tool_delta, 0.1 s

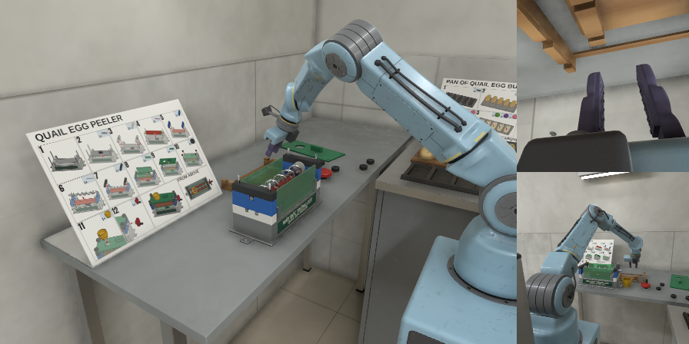R 52 381 1118, -35 91 24, -57 1 -82, 29. Base. Camera 474, 0 38 93, 100 0 0

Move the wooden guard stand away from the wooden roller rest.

R507497505500500500500
